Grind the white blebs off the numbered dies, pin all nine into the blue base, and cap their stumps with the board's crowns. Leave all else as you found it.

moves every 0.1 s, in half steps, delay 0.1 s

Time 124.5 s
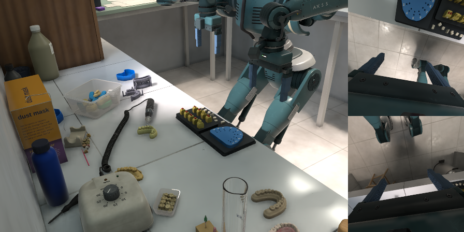C529 R529593548500600500552500414110e489550611 L561599456500600499449501586110e634533471

hold
B501502500
B505506500
B511512499
B517519499
B521524498
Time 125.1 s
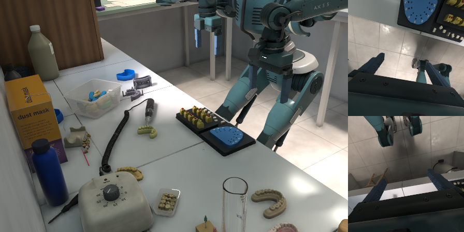C529 R528593544500600500552500414110e489550608 L560599452500600499449501586110e633533468

B524528498
B527532498
B530535498
B531536498
B531536498
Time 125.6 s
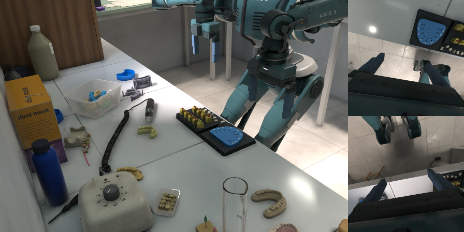C529 R524593523500600500551500414110e485550589 L555599431500600499450501586110e629533448

B530534498
B528532498
B525529498
B522525499
B518520499
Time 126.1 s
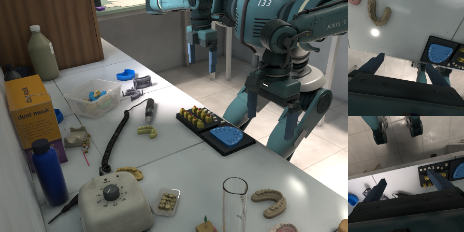C529 R519594501500600500550500414110e481550567 L550599408500600499450501587110e624533425

B513515499
B507509499
hold
hold
hold
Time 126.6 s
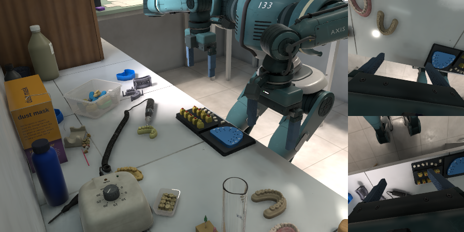C529 R517594494500600500550500413110e479550558 L548599401500600499450501587110e621533415

hold
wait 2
E502505
E507525
E515551
E520569
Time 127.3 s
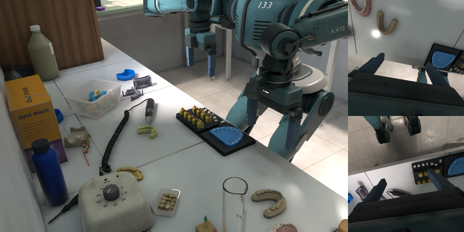C529 R517594494500600500550500413110e479550558 L548599402500600499451501587110e621533416

E519565
E513543
hold
hold
hold
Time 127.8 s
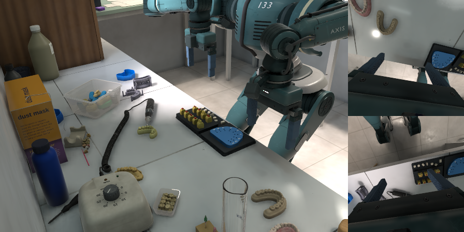C529 R517594494500600500550500413110e479550558 L548599402500600499450501587110e621533416

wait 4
L501500499
L506500494499498501500
L509498489
L513496485496496501500
L517496481494494500500e518498505
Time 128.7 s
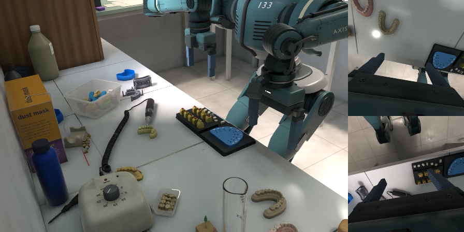C529 R517593494500600500550500413110e479550558 L549599401500600499450501586110e623533416

L522498476493494501500e523498506
L525498474494492503500e527504505
L529498472494492503500e530510505
L532500469494490503500e532514505
L532502469493490504500e532518505
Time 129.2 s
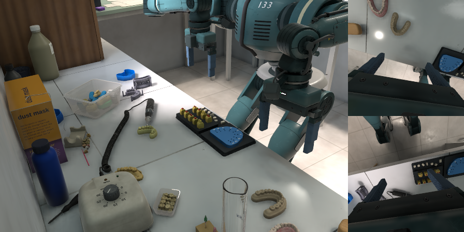C529 R517594494500600500550500413110e479550558 L556598394498600493444505583110e629534417

L533506471493490504500e532520505
L532508472493492504500e532524505
L529512475493492504500e531530503
L526516478493492504500e528532503
L520518481494494506500e524536502
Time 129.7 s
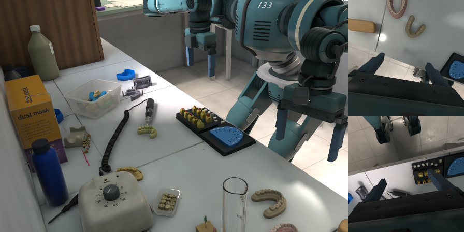C529 R517593494500600500550500413110e479550558 L564600386495599487437507577110e638541418

L513520485494496506500e520540500
L503524489494498506500e516544499
L496526493494500506500e509544497
L486524497496500507500e504544496
L477522500494502506500e497548491
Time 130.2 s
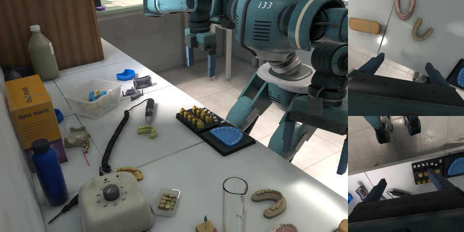C529 R517594494500600500550500413110e479551558 L567606383490598481434508575110e643552418

L466520502493506507500e486546488
L456516506493508507500e483544488
Re501498501 L450510509490510507500e475538488
L443504510487512507500e471532487
L436496512487514507500e461528485
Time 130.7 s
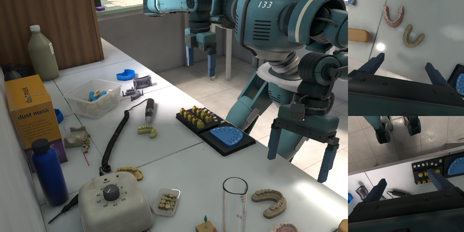C529 R517593494500600500550500413110e479550558 L558611383483596476438509578110e639563416

L435490516486514505500e458518485
L432484516483516505500e455508485
L432476516481516507500e458506488
L433470517481516507500e455500488
L436466517480514505500e456496489
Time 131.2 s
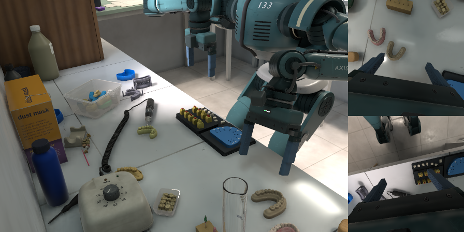C529 R517593494500600500550500413110e479550558 L540608387474590465448517584110e628568412

L439462517479514504500e456488489
L445460517479514504500e456484492
L449458516479514507500e466482494
L453458515480512505500e465480495
L459460512479510504500e468478495
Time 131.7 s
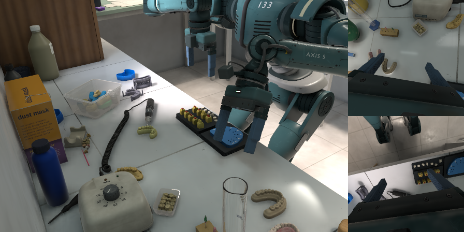C529 R517593494500600500550500413110e479550558 L524598391465581453458531585110e617565410

L463460511482508504500e472478497
Re500498500 L469462511483508503500e476478498
L474466511484508504500e479478501
L479472509486506503500e486484500
L483476505489504503500e489488500
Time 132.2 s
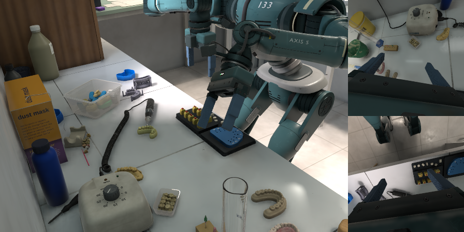C529 R517594494500600500550500413110e479550558 L515587394459571443464545582110e610559409

L487480504490504501500e487488501
L491488503e490490501
L496492501
hold
hold
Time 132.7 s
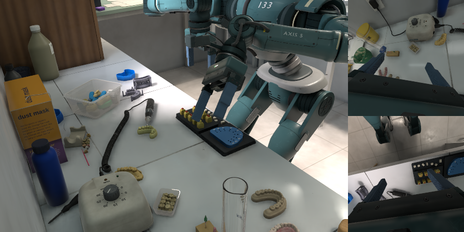C529 R517593494500600500550500413110e479550558 L512583395457567439465550580110e607556409

R497500500499502499495 L496502501
R489502500496518493500 L475508500499500501500
R477502497493536487491 L451516498499500501494
R468502495489552483500 L428522497
R463502494486560480493 L414526497500500500496
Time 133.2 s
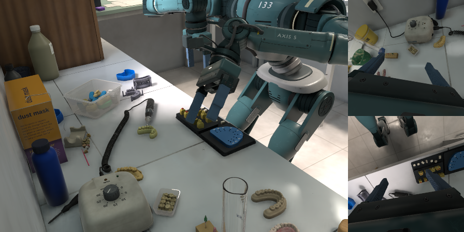C529 R515594494505600497538496408099e478552561 L507584395456566439465550579105e602557409

R461504494486562477500 L405528497e413504517
R458504494486562477494 L404530498500500500497e413504522
R458502494486564477500 L405528497e413508528
R458500494485564478494 L411530497e422510531
R458502494485562478500 L419534497
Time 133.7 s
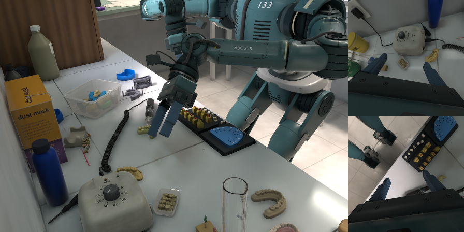C529 R505594492518596478480482404086e474558575 L483592393457566439465550579098e580559414

R456502492486562477493 L431538497
R456502492486564477500 L442544497
R453500492486564477494 L453546498
R453502495486562477500 L463540499
R452502493486562480494 L472532499
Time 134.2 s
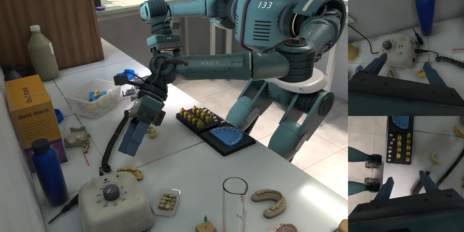C529 R493595489518588455427482434067e473563587 L465603392457566439465550579098e563564422

R452506493486564480500 L484518498
R451512495486564477495
R449526496488558479500 L500500500
R448540498489550483500
R459556498493532490500 L500500500
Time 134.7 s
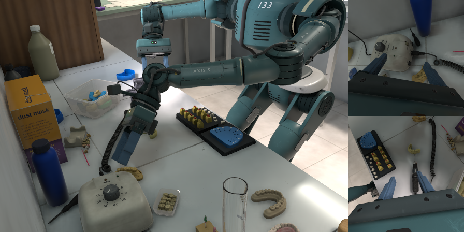C529 R480597488505579439401495486056e474568596 L461607392456566439465550579098e560566425

R470562501496514496500
R480558500
R486546500e503514503
R492528500
hold
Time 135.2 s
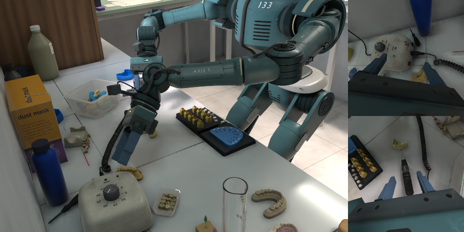C529 R472612487499576435400500501056e475575598 L461607392456566439465550579098e560566425

hold
hold
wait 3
R506512489501500499485
R509524480501500499481
R507532482
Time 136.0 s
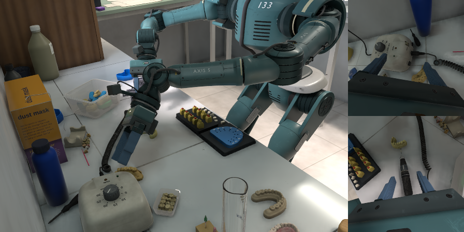C529 R472614486499576436400500501055e475576597 L461607392456566439465550579098e560566425

R503530492500500500490
R501530496
R500528500
R500516500
hold
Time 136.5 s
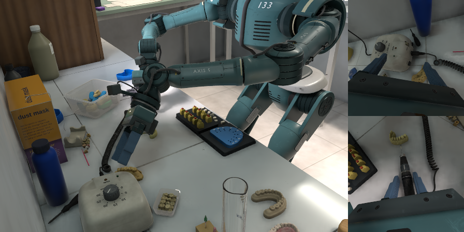C529 R473622484500577436400501501036e476579595 L461607392456566439465550579098e560566425

hold
R500500500500500500464
hold
hold
hold
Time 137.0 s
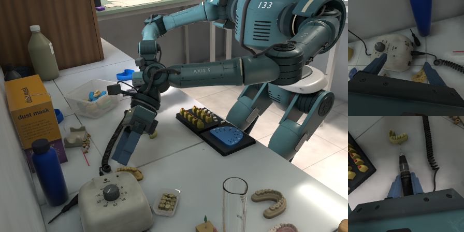C529 R473622484500577436400500501025e476580595 L461607392456566439465550579098e560566425

hold
hold
R500476500 L503508483500500500497
R500450500 L505518465500498500495
R500426497 L506524458500496500500
R504420499501500501500 L505524465
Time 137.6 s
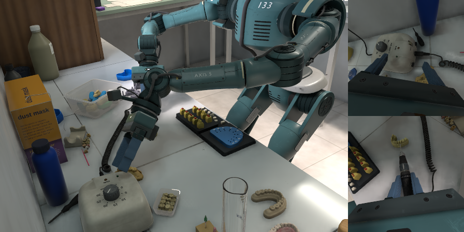C529 R473616484500577436400500501025e475578595 L462609387457566439464550579093e560567425

R520418498507496502500 L503524477
R540422495513492502500 L502522490500498500490
R564436494521488502500e492444452 L501516496
R584452492528484503500e494442442 L501516499501500499490
R595462492531482503500e499444426 L504514496e500506497
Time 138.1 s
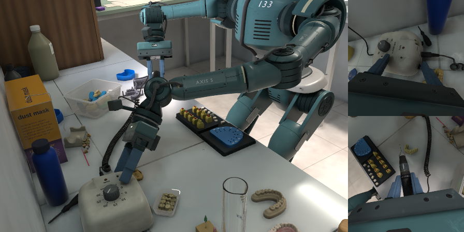C529 R483596483502584446400499494025e473566588 L463612383458565437463551577083e560569425

R598468492534480503500e506448419 L504516493e503504497
R595466492534480503500 L504514493e501500499
R595470492531482503500 L503514494504500499508e500502500
R588488493528484503500 L501512499
R572514494524486502500 L500506503503500500509
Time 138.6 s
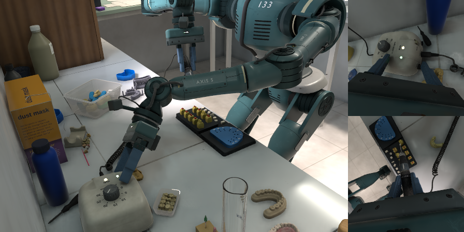C529 R509588482505596473403498476025e476552567 L463612383458565437463551578087e560568425

R544538497516492502500 L496498510
R517550500506496500500 L491486520503500500503
R504552501501498499500 L488478531
R500546500 L489478535
R500528500 L492482532
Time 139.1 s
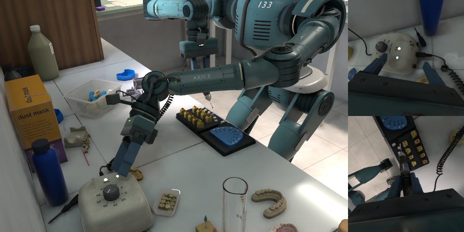C529 R517599482505599484404500471025e479553557 L461610388458566438463550578096e559568426

L495488527
L498494516
hold
hold
hold
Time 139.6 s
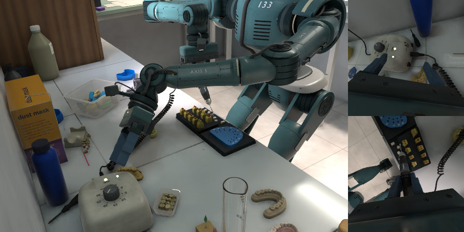C529 R517602482505598484404500471025e479555558 L460607392458566438463550578096e558567427

hold
R497504500
R493510498 L500500500
R492514497
R493512498
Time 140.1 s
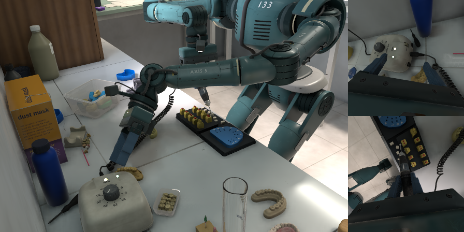C529 R516603482505598483404500471025e479556558 L460607392458566438463550578096e558567427

R496510499
R496506499
R496506499
R496506499
hold
